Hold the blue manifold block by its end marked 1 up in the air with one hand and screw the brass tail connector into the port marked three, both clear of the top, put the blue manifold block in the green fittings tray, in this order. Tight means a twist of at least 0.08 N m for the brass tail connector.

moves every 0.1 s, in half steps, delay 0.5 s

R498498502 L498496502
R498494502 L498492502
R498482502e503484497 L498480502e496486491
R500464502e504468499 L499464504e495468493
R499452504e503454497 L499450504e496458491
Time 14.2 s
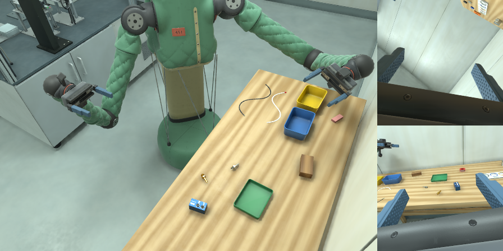C547 R409666436588507452453492412110e369769527 L599666437414507450550529418110e653727573

R497444503e498452491 L497444503e499454487
R498450502e497456493 L498450502e496458489
R498458502e501458496 L500456502e496462491
R498458502e503460497 L500458502e496462491
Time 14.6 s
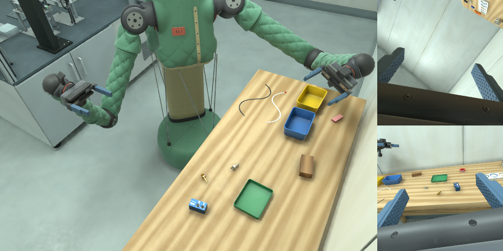C547 R409665436588507452453492412110e369768527 L599665437414507450550529418110e653726572

R498458502e503460497 L498456502e496462491
R499460504e504462499 L497460503e496464491
R497460503e504462499 L497460503e493464492
R498470502e507466506 L500468502e493468494
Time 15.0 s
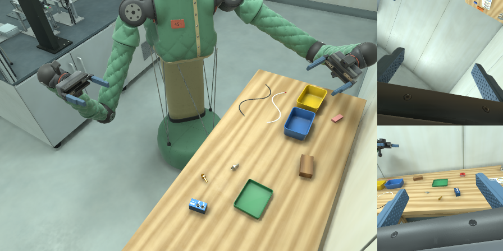C547 R409653436588507452453492412110e368757526 L599653437414507450550529418110e653715572

R498484502e509480506 L498482502e493480492
hold
L498498502
hold
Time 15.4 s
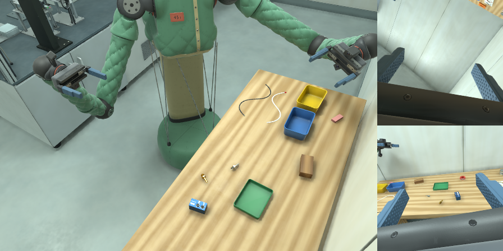C547 R409644437588507452453492412110e368749526 L599644437414507450550529418110e653707572

hold
hold
Re475492511
Re443484526
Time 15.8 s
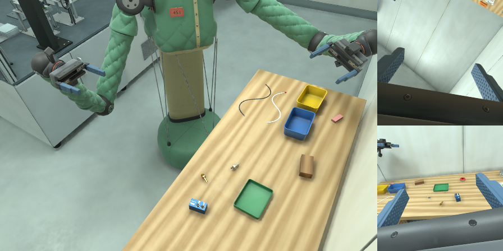C547 R409641437588507452453492412110e369744527 L599642437414507450550529418110e653702573

Re427478533
Re425472535
Re429470534
Re432466532
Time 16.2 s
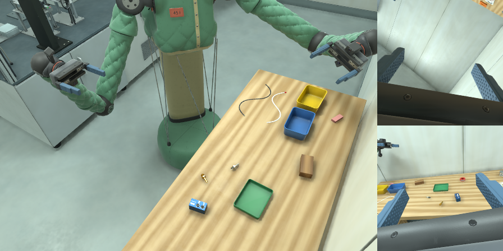C547 R409641436588507452453492412110e369744527 L599641437414507450550529418110e653702573

Re434464531
Re434460529
Re436456529
Re439452528
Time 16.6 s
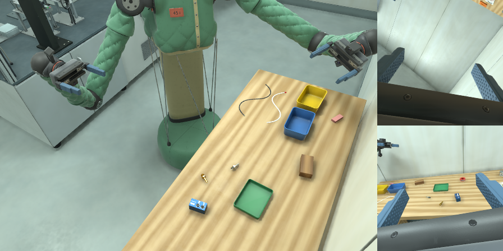C547 R409641436588508452453492412110e354739535 L599641437414507450550529418110e653702573

Re439448526
Re442448522
Re442444522
Re458454515
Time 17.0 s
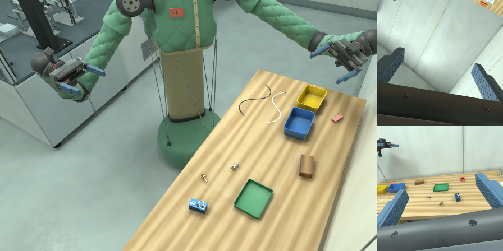C547 R409641436588507452453492412110e338731543 L598641437414507450550529418110e653702573

hold
hold
L502498502
R502496502
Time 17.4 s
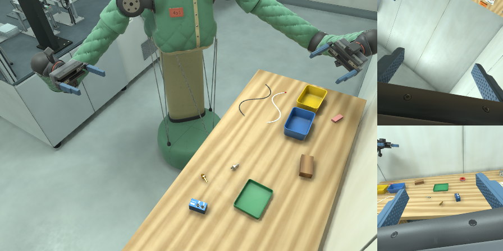C547 R409641436588507452453492412110e325721550 L598641437414507450550529418110e653702573

hold
R502498502500500500462 L499498504500500500460
R507504497502500502500 L492502500499500496460
R516512491503500505500 L484510497496502491460
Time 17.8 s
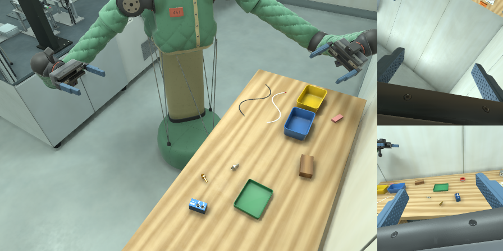C547 R409641436588507452453492412110e319715553 L598641437414507450550529418110e653702573

R529524480504500509500 L471524492493504484460
R542536468506500511500 L458534487493506478477
R554546459509498514500 L446544484490508471500
R563552454510498519500 L438550482489510467500
R566556453510500521500 L437552480487512466500
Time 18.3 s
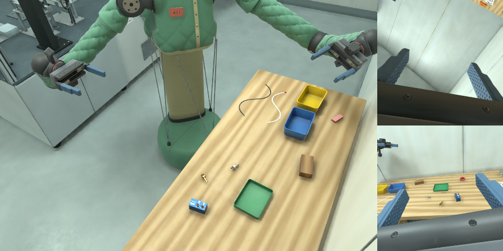C547 R409642436587508452453492412100e319715552 L598642437414508450550528418085e653702573

R566556453510500519500 L440552483489514467500
R566554453510500519500 L438550482489514467500
R566554451512500521500e543498413 L438550482489516467500
R566556453512500521500 L440552483489516467500
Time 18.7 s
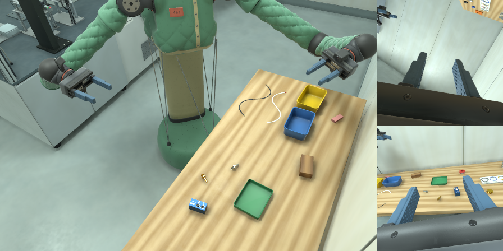C547 R419650429587518454454493411072e317708545 L589650434414519453550515414044e652701568

R568554453510500519500 L441552481488518469500
R570554452510498519500 L438552482490520469500
R568556451510498521500 L438552482490520469500
R566554453510500521500 L438550482490520469500
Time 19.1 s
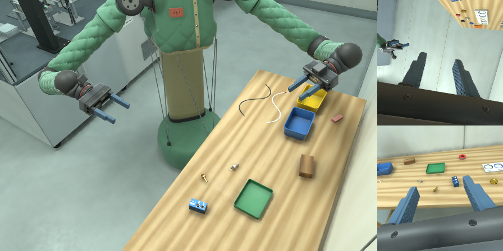C547 R433663417583534456456493411072e318700531 L574662429416537460542495409044e649700559

R565552455512500519500 L440548483492522472500
R565552455512500519500 L442548483492522472500
R566554453510500521500 L440550483492524472500
R566554451510500521500 L440550483494526472500
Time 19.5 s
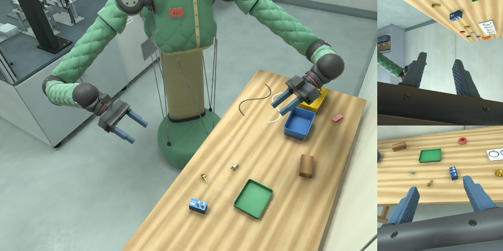C547 R448676406578549461458495410072e330702514 L561674424422554467525479406044e644699549

R566554451510500521500 L440550483495526474500
R568554451510500521500 L438550482495528474500
R566552453510500519500e599498442 L440550483495528474500e440496438
R563552454510500519500e600496444 L442546483495528474500
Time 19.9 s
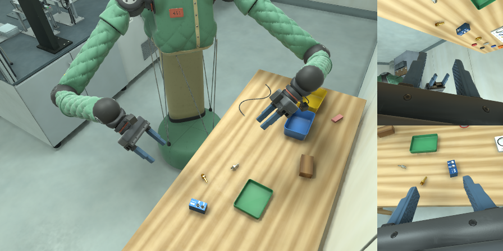C547 R462690395570563466459497409072e344703499 L547686419431568476503469405044e637697537

R563552454510500521500e602490445 L442548483497528477500
R554544461508500518500 L450540485498526481500
R548536467507500514500 L455534488500522484500
R534524477504500509500 L469522491499516487500
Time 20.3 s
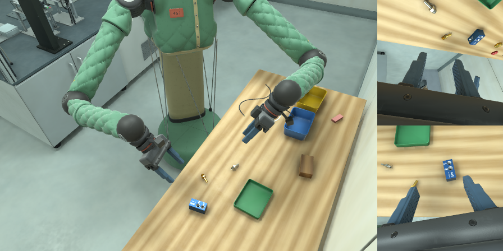C547 R476703383559576472460498408072e362702485 L533699414442580486477467408044e628695524

R519512488501500506500 L480512498500510492500
R511504496 L492502500
R504498501500500502500 L498498502
hold
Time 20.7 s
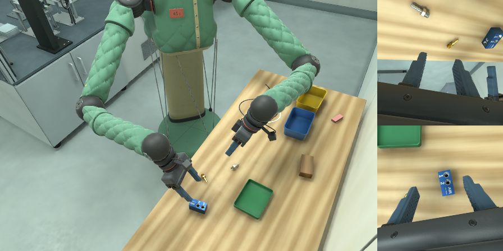C547 R490715373548585479461500408072e381700474 L521710410455589495453472417044e616693513

hold
hold
hold
R502494502 L501494504
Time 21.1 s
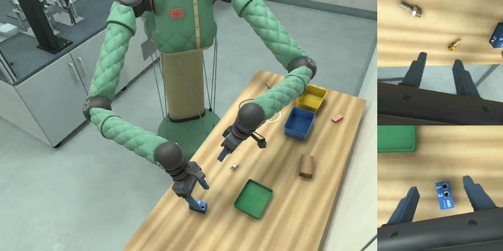C547 R495719369543588481461500408072e388698471 L516714409461592499444475421044e611691508

R501492504
hold
hold
hold
R502510502500500500476
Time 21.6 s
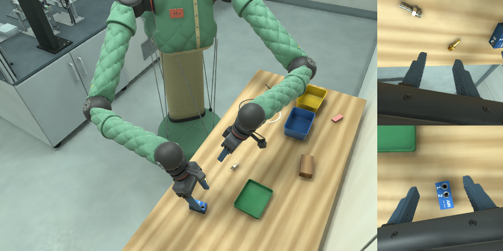C547 R495719369543588481461500408072e388698471 L516714408461592499444475421044e611691508

R502526500
R502544500500502500500
R504556499
R506560499
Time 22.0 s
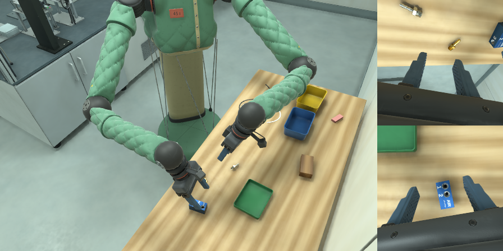C547 R495719369543588481461500408072e388698471 L516713409461592499444475421044e611691508

R506554499
R506536501500500500500
R506518501
R503506503
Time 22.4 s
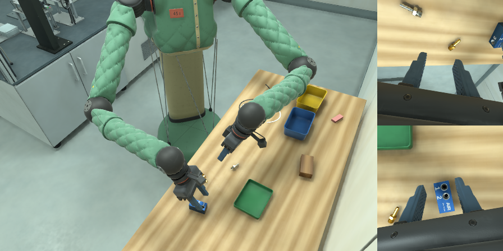C547 R495727368543588481460500408048e388700472 L516713409461592499444475421044e611691508

hold
R500496502
hold
R502496502500500500460
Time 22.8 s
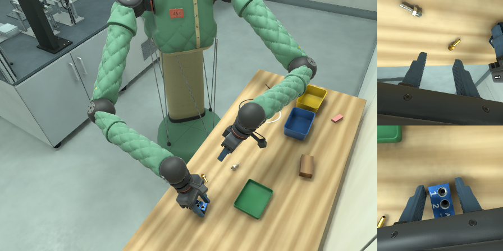C547 R496737368543588482460500408048e390704474 L516714409461592499444475421044e611691508

R502496502500500500460
R500496502500500500460
R500496502500500500490
R500494502500500500490 L500496502
R502484502500500500490 L496500501500504498500
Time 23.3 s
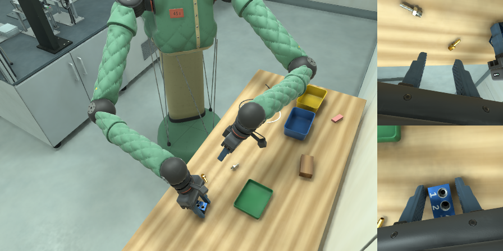C547 R496738368543588482460500408048e391704474 L516713409461592499444475421044e611691508

R500468502 L490504498499510494500
R497448497502502498500e519486488 L479510491500516490500
R493434492504504499500 L470516487503520486500
R485442482511510498500 L466518486503524484500
R476452470519516496500 L464520486503528484500
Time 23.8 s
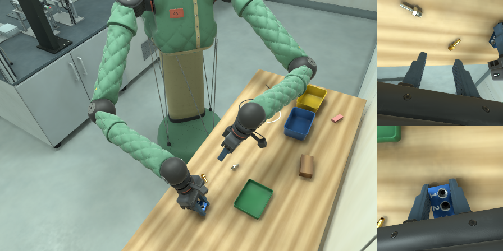C547 R496738368543588482460501408030e391704474 L516713409461592499444475421044e611691508

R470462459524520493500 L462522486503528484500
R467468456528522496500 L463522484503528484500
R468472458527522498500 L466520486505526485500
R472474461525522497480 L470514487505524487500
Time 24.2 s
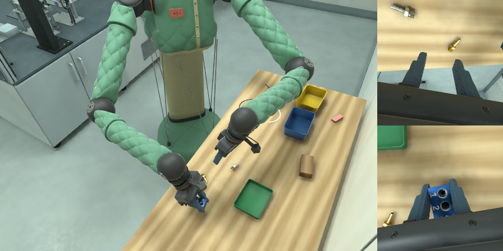C547 R496729367543588483459502409030e391701472 L512716406468594504434480428044e605688503

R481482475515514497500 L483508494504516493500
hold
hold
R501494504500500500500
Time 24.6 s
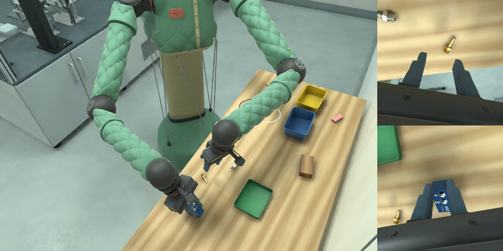C547 R489721358545589492447520418020e395694467 L503722403481597513418491443044e593683494

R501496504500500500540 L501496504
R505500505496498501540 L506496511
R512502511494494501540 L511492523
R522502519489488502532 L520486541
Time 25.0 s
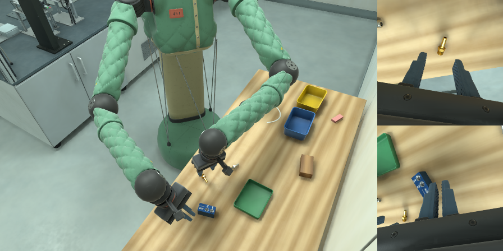C547 R485718352547589499439531427000e399689463 L499725400489598518412499453044e585680490

R533506526483482502500 L529482555
R539508529479478502500 L533480565
R540510531479476502500 L531480564
R540514533477476503500 L524484550
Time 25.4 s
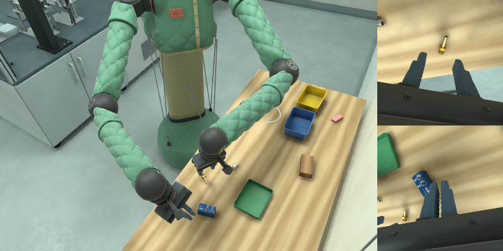C547 R485718352546589498440530426017e399689464 L499724401489598518412498453044e586680490

R540514531476476505500 L516490532e517494506
R535518526481480504500 L507494516e506490499
R531524519487484503500
R522536513491490502500 L502498502
